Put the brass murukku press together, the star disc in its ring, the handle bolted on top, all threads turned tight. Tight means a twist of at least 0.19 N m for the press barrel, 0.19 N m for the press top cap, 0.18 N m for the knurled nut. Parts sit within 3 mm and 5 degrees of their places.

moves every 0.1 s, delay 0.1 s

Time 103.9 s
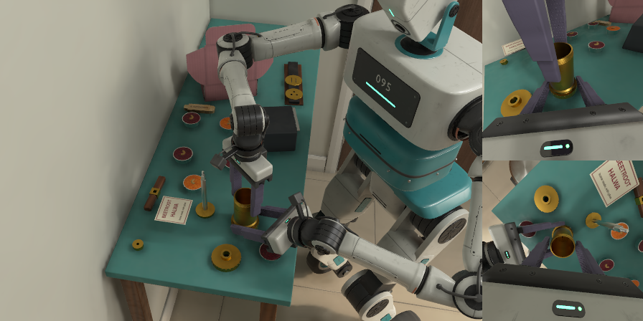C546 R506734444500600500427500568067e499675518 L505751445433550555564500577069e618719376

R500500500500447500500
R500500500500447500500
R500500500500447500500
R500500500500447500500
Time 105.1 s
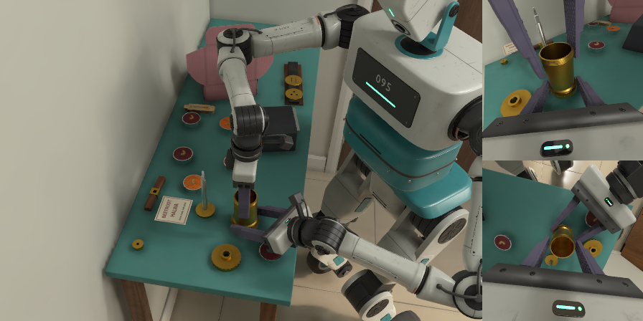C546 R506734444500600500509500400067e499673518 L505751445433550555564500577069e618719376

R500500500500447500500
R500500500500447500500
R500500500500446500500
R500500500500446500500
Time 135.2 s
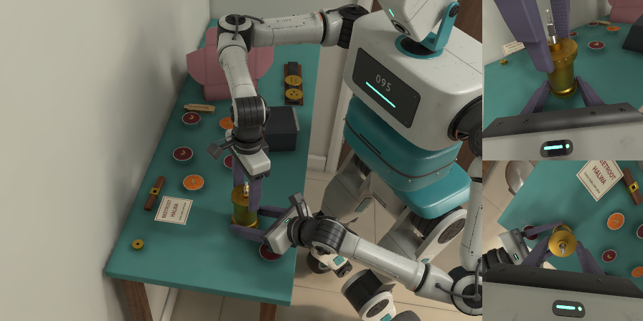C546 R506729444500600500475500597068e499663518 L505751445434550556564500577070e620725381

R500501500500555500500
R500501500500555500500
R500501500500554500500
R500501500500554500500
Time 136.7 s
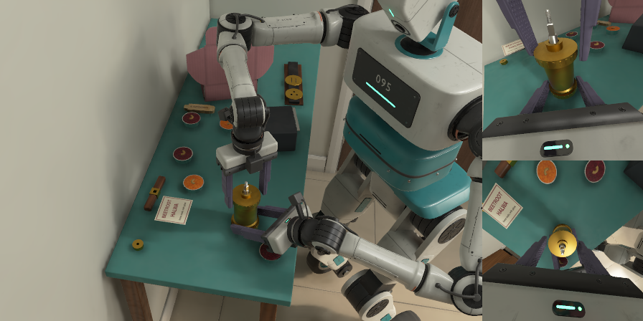C546 R506729444500600500587500548080e499663519 L505751445434550555564500577070e620725381

R500500500500447500500
R500500500500447500500
R500500500500447500500
R500500500500447500500
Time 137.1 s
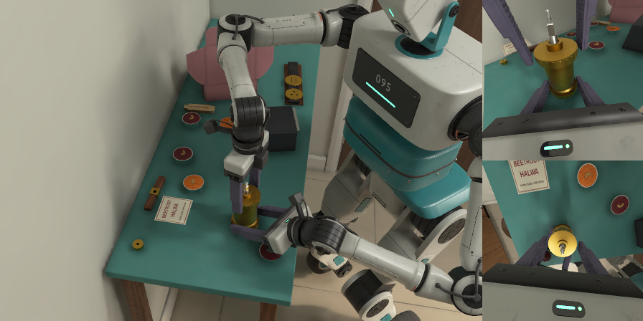C546 R506729444500600500528500596080e499664518 L505751445434550555564500577070e620725381

R500500500500446500500
R500500500499446500500e500497500
R500500500499447500500
R500500500500447500500
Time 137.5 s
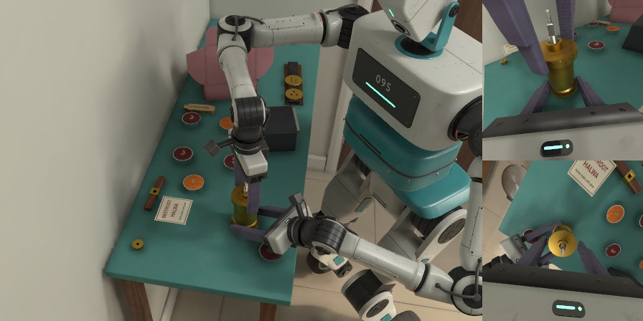C546 R506729444500600500449500586080e499663519 L505751445433550555564500577070e620725381

R500500500500447500500
R500500500500447500500
R500500500500447500500
R500500500500447500500
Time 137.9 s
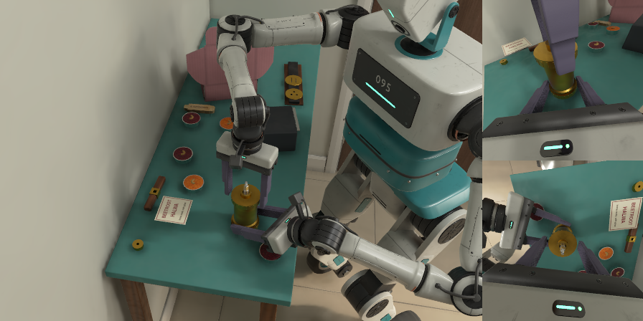C546 R506729444500600500403500524080e498664519 L505751445433550555564500577070e620725381

R500500500500447500500
R500500500500447500500
R500500500500446500500
R500500500500446500500
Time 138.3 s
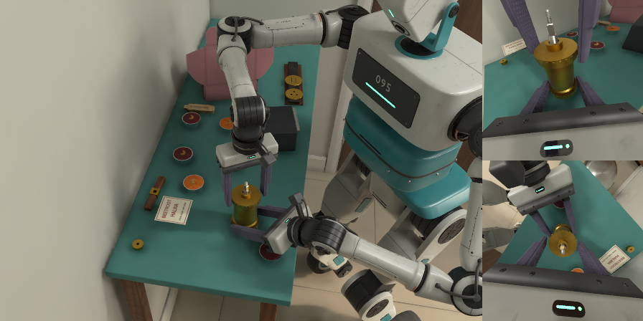C546 R506729444500600500411500455080e498665519 L505751445433550555564500577070e620725381

R500500500500447500500
R500500500500447500500
R500500500500447500500
R500500500500447500500
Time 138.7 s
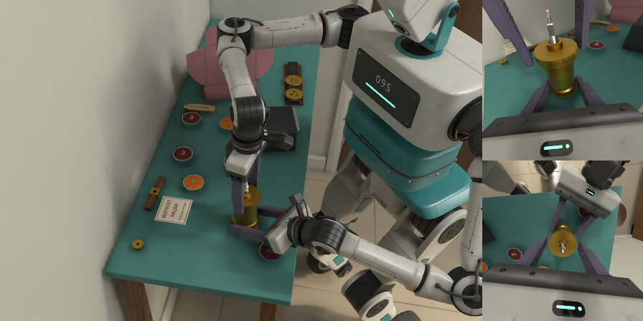C546 R506729444500600500471500404080e498666519 L505751445433550555564500577070e620725381

R500500500500447500500
R500501500500447500500
R500501500500447500500
R500500500500447500500
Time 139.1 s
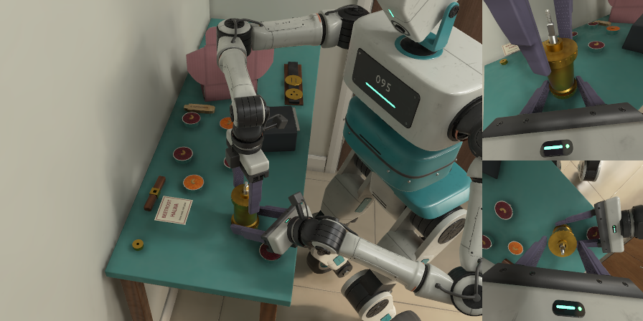C546 R506729444500600500557500418080e498667519 L505751445433550555564500577070e620725381

R500499500500447500500
R500500500500450501460
R500500500500466501460
R500500500500484500460
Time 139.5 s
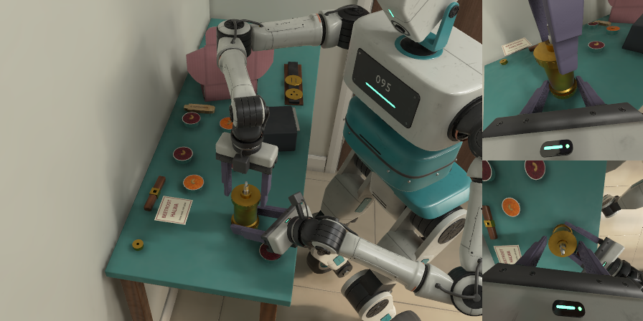C546 R506729444500600500596500472080e498667519 L505751445433550555564500577070e620725381

R500500500500497500500
R500500500500508500500
R500500500500527500460e500497500
R500500500500545500490
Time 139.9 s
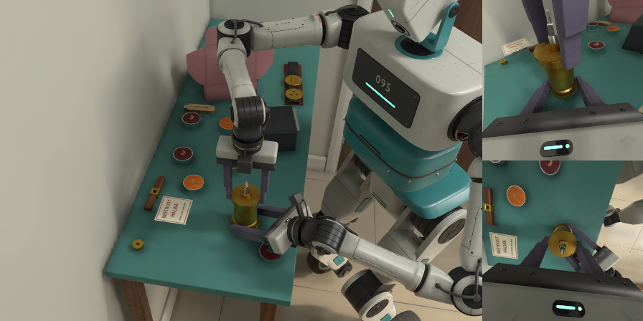C546 R506729444500600500597500476069e498666519 L505751445434550556564500577070e620725381

R500500500500553500490
R500500500500555500490
R500500500500555500500
R500500500500555500500
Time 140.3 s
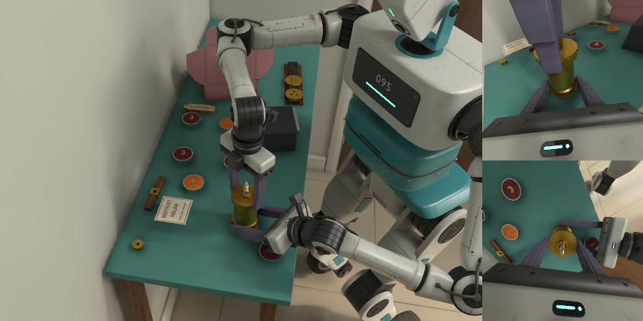C546 R506729444500600500551500414069e498666519 L505751445434550556564500577070e620725381

R500500500500555500500
R500500500500555500500
R500500500500555500500e500496501
R500500500500555500500
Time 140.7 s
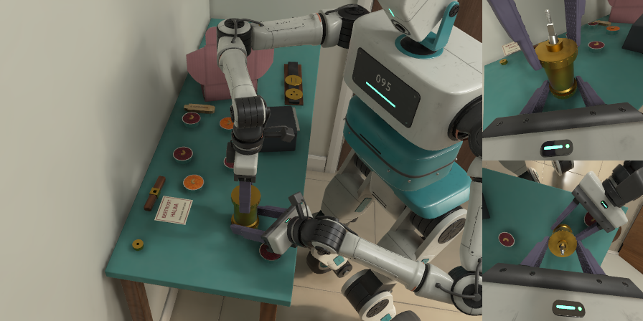C546 R506729444500600500471500404069e498665519 L505751445434550556564500577070e620725381

R500500500500555500500
R500500500500555500500
R500500500500555500500
R500500500500555500500
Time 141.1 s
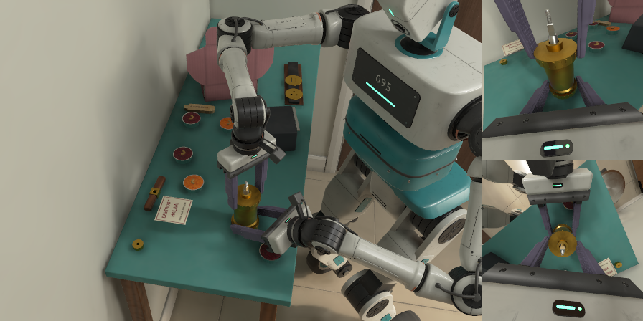C546 R506729444500600500410500457069e499665518 L505751445434550556564500577070e620725381

R500500501500555500500
R500500501500555500500
R500500501500555500500
R501500500500555500500
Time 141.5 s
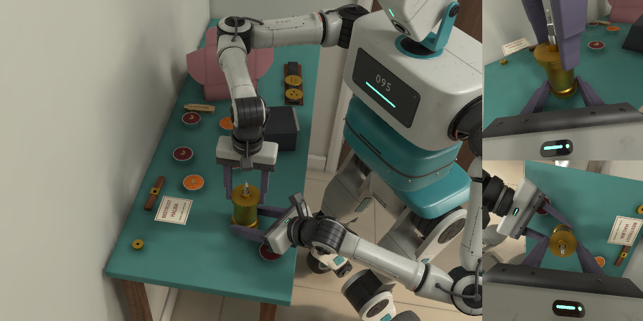C546 R506729444500600500407500538069e498665519 L505750445434550556564500577070e620725381

R501500500500554500500
R501500500500554500500
R501500500500555500500e500495502
R501500500500555500500
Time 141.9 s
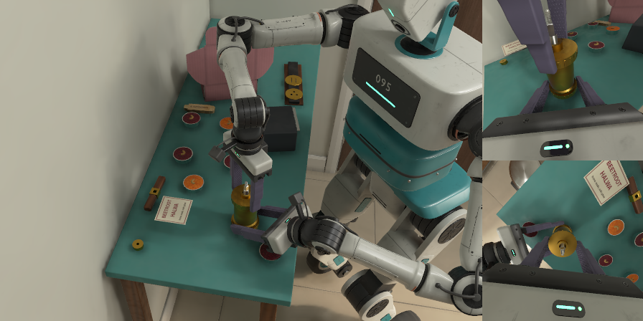C546 R506729444500600500465500594069e499664519 L505750445434550556564500577070e620725381

R501500500500555500500
R501500500500553500500
R501500500500541500500
R501500500500527500500
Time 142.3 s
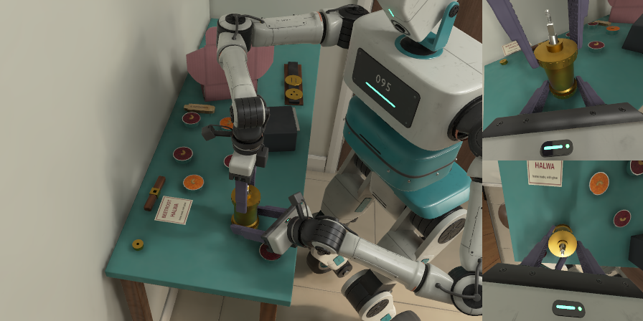C546 R506729444500600500542500591069e499663519 L505750445434550556564500577070e620725381

R501500500500514500500 L500500500500499500500
R500500500500506500500
hold
R500500500500502500500
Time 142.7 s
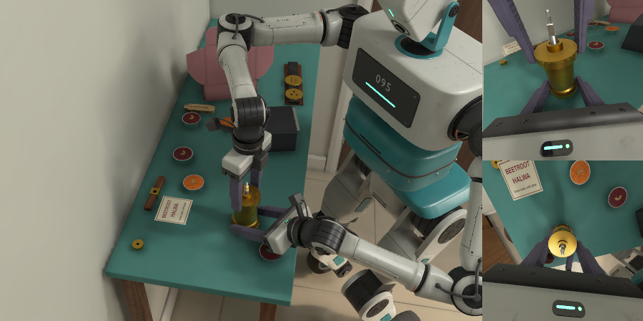C546 R506729444500600500557500582069e499663519 L505750445434550556565500576070e619725381

hold
hold
R500500500500501500511
hold
hold
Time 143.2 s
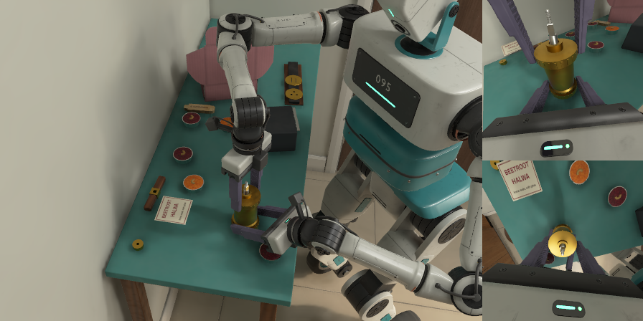C546 R506729444500600500557500582069e499663519 L505751445434550556565500576070e619725381

hold
hold
hold
R500490500
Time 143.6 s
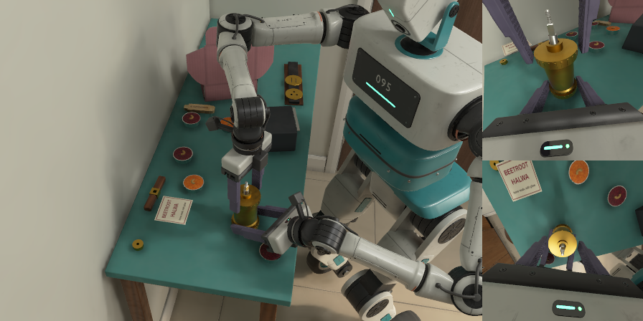C546 R506729444500600500558500581080e499663519 L505751445433550555564500577070e620725381

R500473500
R499459500500499501540
R498452500499498503540
R489457504499497507540
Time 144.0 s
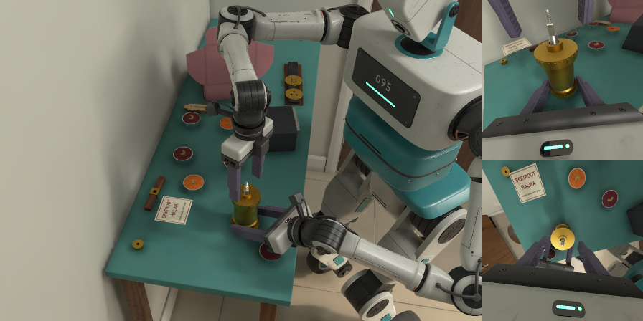C546 R506713444498600499557502582080e500655519 L505751445433550555564500577070e620725381

R473468511498496512540
R460484516498494514535
R452499518499493515500
R450511518501494514500
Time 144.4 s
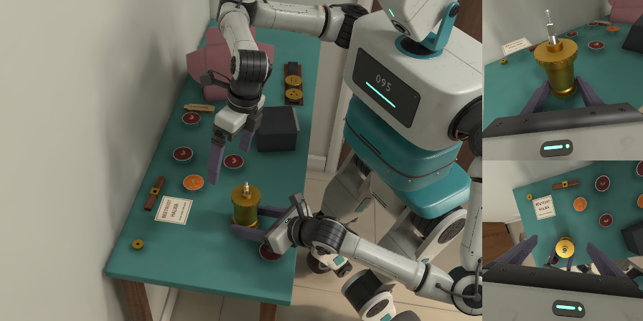C546 R493705449481598496550513586128e499650524 L505751445433550555564500577070e620725381

R452519518502494513500
R455525517503494511500
R457528517505494509500
R459531516507494507500
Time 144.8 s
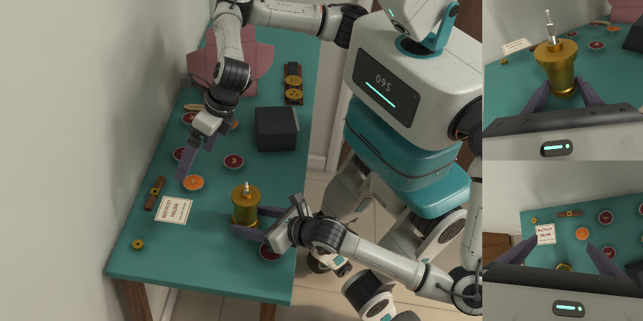C546 R470715458463593498537516591128e497655534 L505751445433550555564500577070e620725381

R462534515509494505500
R465538514510493503500
R469540512510493501500e499514491
R476538509508494501500
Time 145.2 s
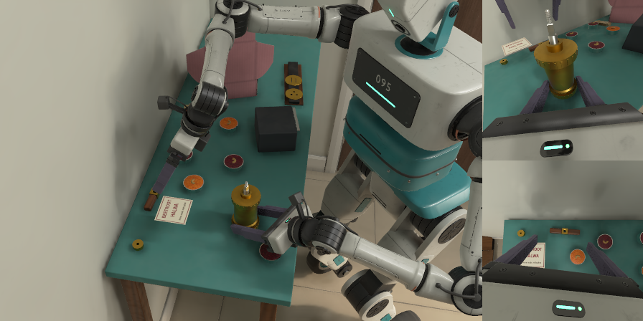C546 R455732465459591508527504596128e496661533 L505751445433550555564500577070e620725381

R484532505504497501500
R491523502502499501500
R496510500
hold
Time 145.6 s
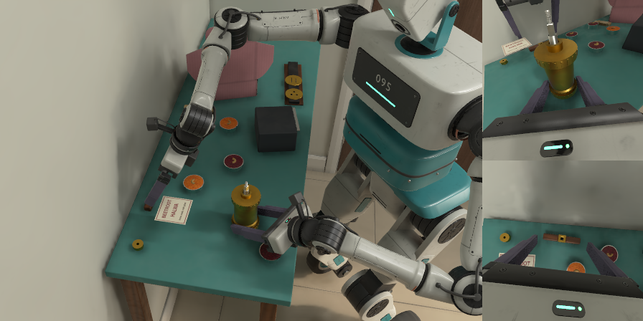C546 R450742466458590511524499597128e496666530 L505751445433550555564500577070e620725381

R500499500499500500500
hold
hold
hold
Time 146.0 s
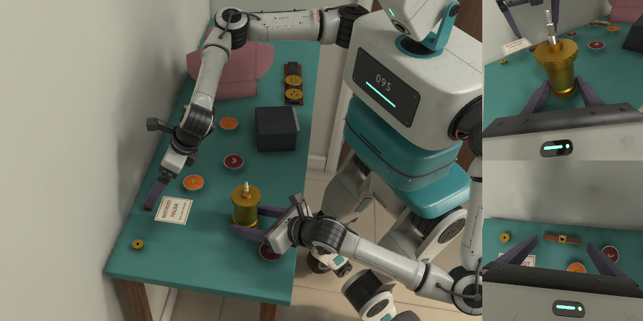C546 R450742466458590510524500597128e496666531 L505751445433550555564500577070e620725381

hold
R496509501
R492517502
R491519502
R492516502
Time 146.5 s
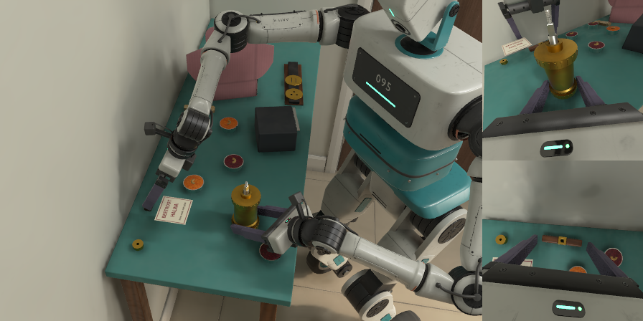C546 R447747467458590510524500597128e496669530 L505751445433550555564500577070e620725381

R494514502
R495511501
R497506500
hold
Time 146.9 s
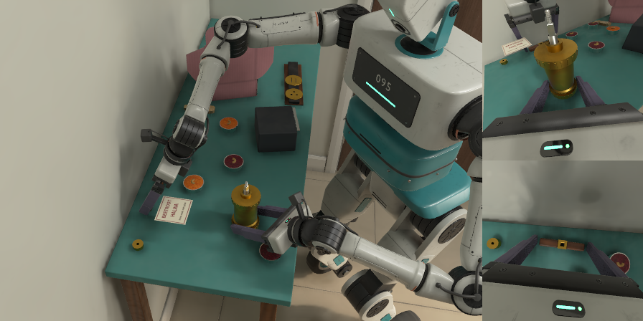C546 R445752467458590510524500597128e497672529 L505751445433550555564500577070e620725381

hold
R501500500500500500460
R500500500500500500460
R500500500500500500460
hold
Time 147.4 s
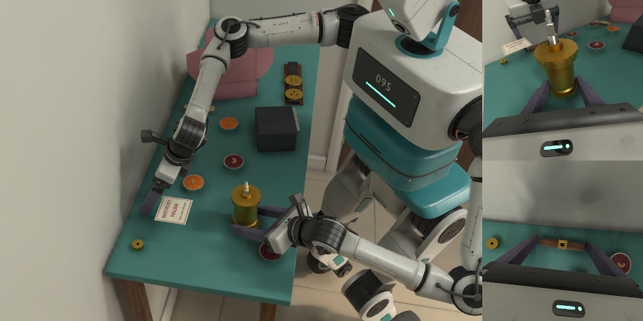C546 R445752467458590510524500597128e497672529 L505751445433550555564500577070e620725381

hold
R500500501500500500460
R500500501500500500490
R500500500500500500490
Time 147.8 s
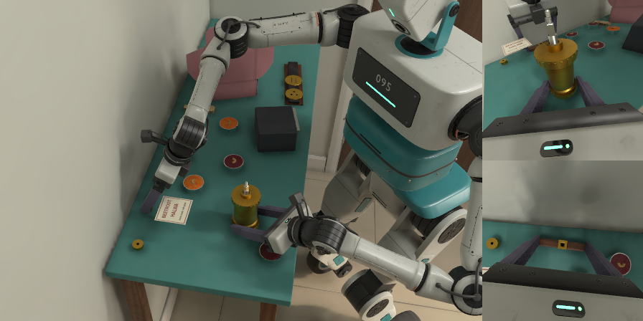C546 R445752467458590510524500597115e496672529 L505751445433550555564500577070e620725381

R500500500500500500490
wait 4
R500484500500498500500
R501467500500495500500
R506455500500489500500
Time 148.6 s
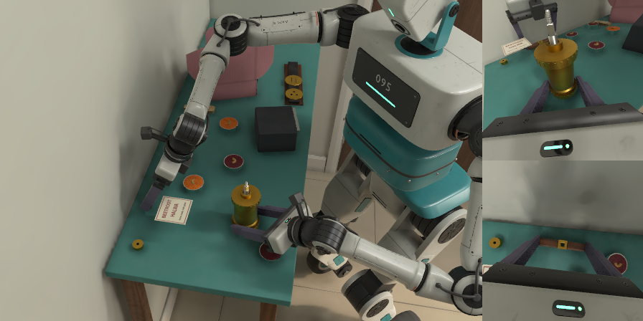C546 R445745467457590509521500598115e496668532 L505751445433550555564500577070e620725381

R513452501500483500500
R522453500500481499500e501475526
R528456498501482499500e503477523
R533460495501482500500e504479518
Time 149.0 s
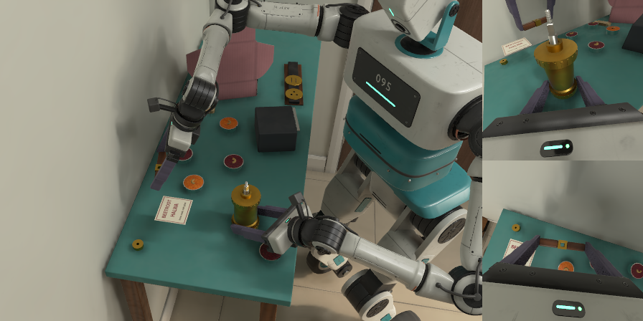C546 R454725467457590497494500600115e497658543 L505750445433550555564500577070e620725381

R537463492500481500500e504482514
R539465489500481499500e504483510
R541467487500481499500
R542470484501481499500
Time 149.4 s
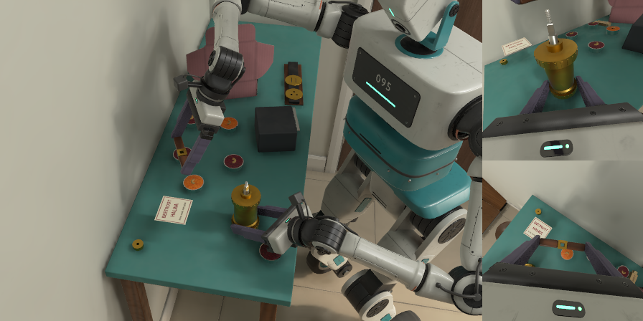C546 R471709463459590485466500594115e499650548 L505750445433550555564500577070e620725381

R542473481501481500500
R543477477500482500500
R543483475500482499500
R538497474500482499500
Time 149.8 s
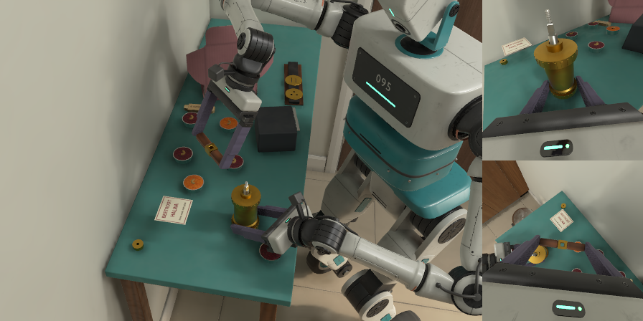C546 R489699453465590475441499581115e500645543 L505750445433550555564500577070e620725381

R530513474499484500500
R518526482499488500500e498508490
R507529491500493499500e497511496
R501519497
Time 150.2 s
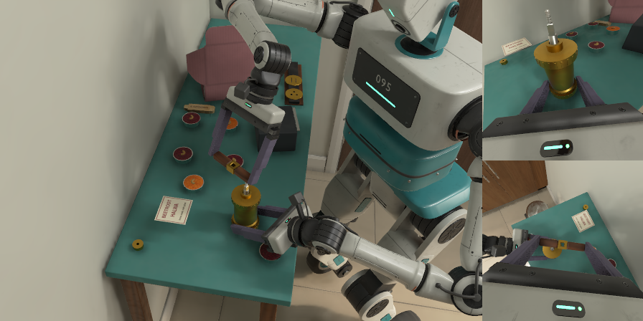C546 R498708445470590469427500568115e498649539 L505751445433550555564500577070e620725381

R500507499
hold
hold
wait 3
R510500498
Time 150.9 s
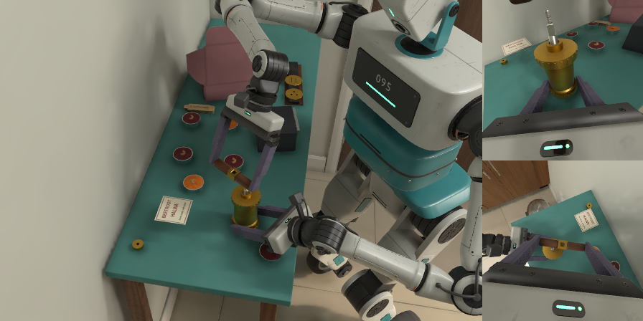C546 R498710445471590469427500568115e498650538 L505751445433550555564500577070e620725381

R519501496
R518501496
R511502498
R505506500
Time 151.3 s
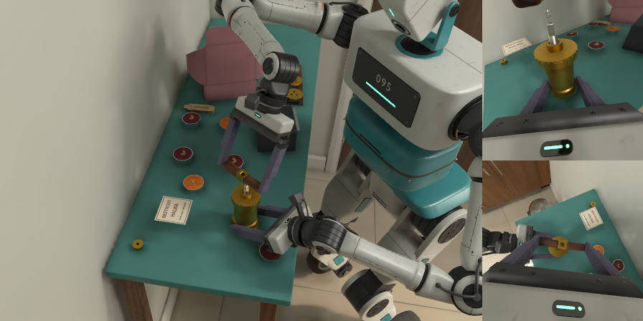C546 R505710443471590469427500568115e498649535 L505751445433550555564500577070e620725381

R502510500
R501512500
R500512500
R500511500
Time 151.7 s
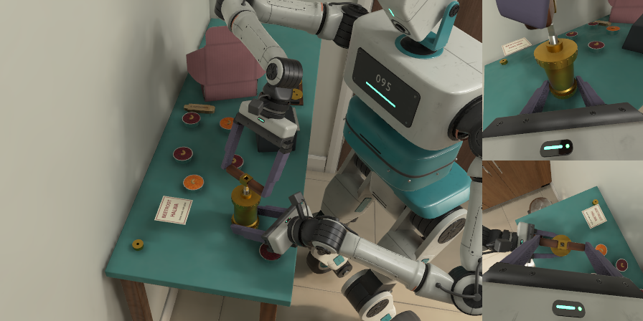C546 R505714443471590469427500568115e498651534 L505751445433550555564500577070e620725381

R500509500
R500508500
R500507500
R500505500
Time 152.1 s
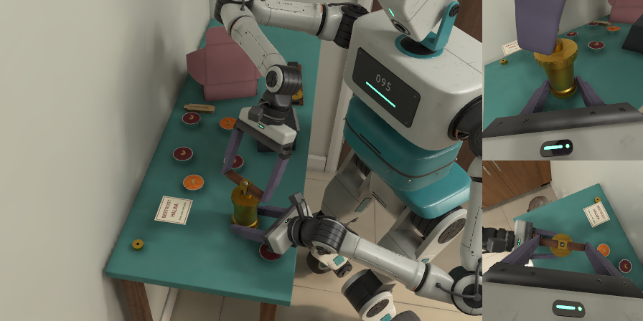C546 R505718443471590469427500568115e498653534 L505751445433550555564500577070e620725381

hold
R500501500
hold
hold
R500501500500500500513 L500500500500500500515
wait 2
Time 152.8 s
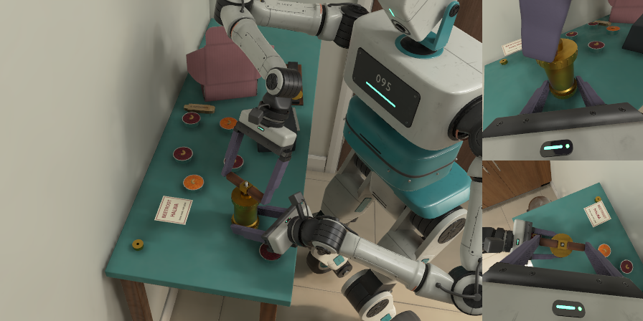C546 R505719443471590468427500568115e497653534 L505751445433550555564500577070e620725381

hold
hold
hold
R501491501 L506495495
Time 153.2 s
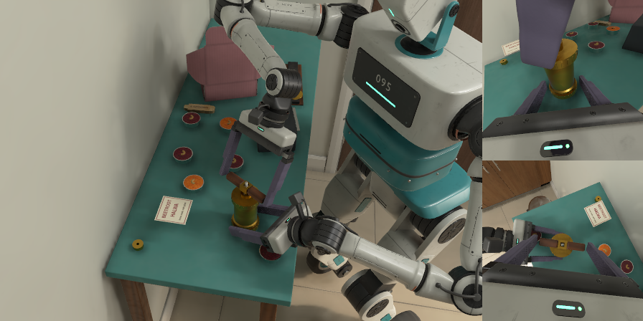C546 R505719443471590468427500568128e497654534 L505750445433550555564500577085e620725381

R503477504 L517487486
R499467504 L526478479
R489466501500502500500e504483505 L529471476500501500500
R474475496500503500460e503489503 L527465478500502500462
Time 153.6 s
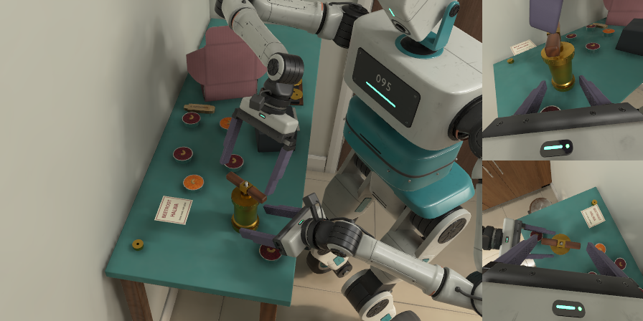C546 R505709444471590468427500568128e498650536 L513743438433550555564500577085e626721376

R460488491500503500460e501498499 L522458482500502500500
R452501488500504500460 L516452486500503500500
R451511487500504500460 L512450488500503500500
R452517486500504500460 L509455491501503500500
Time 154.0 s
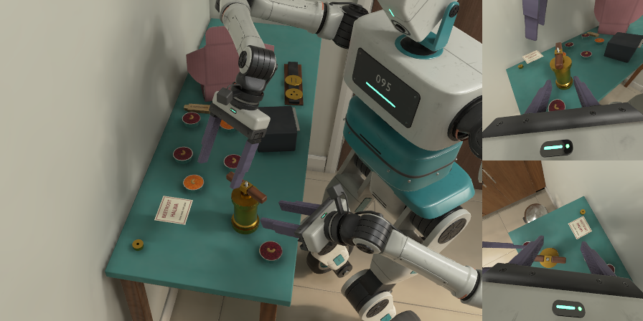C546 R485706440469591471432500573084e498650534 L523722430435550557566501575047e634708365

R453521486500504501466 L504464494
R455525487500504501500 L497479501500501500500
R457528487500504501500 L489496509
R459531487500504501500 L488505510
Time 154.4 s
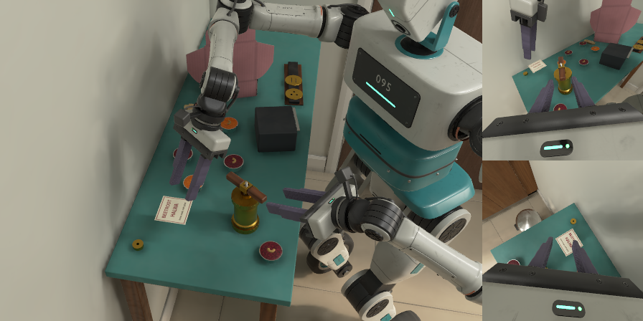C546 R465716434468591473436500577050e498656527 L522712430437550559568500573047e630705364

R461534487499504501500 L493504505
R464537487499504501500
R468540488500504501500
R475538489500503501500
